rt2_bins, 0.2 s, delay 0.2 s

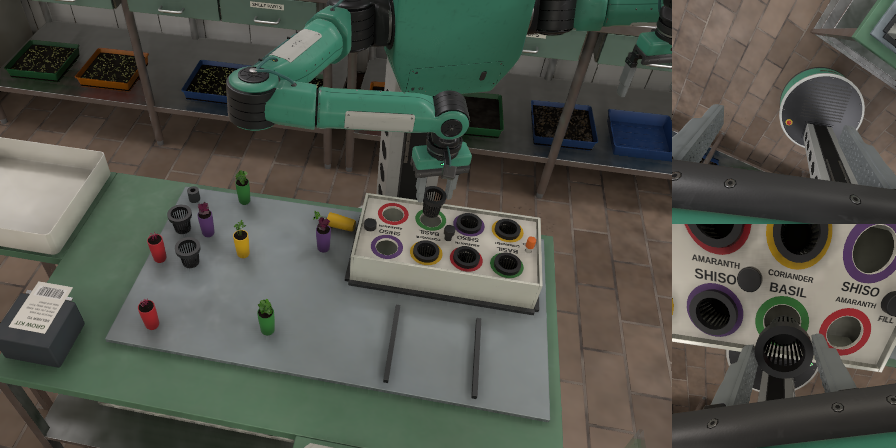R 473 -135 168, 0 -1 -100, 0 -100 1, 52. L 398 332 338, 0 0 -100, 0 -100 0, 110. Base. Camera 1403 -511 1110, -68 12 -73, 17 99 1

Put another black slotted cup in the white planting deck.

0 128 128 128 128 128 128 142 128 128 128 128 128 128 0 128 128 128
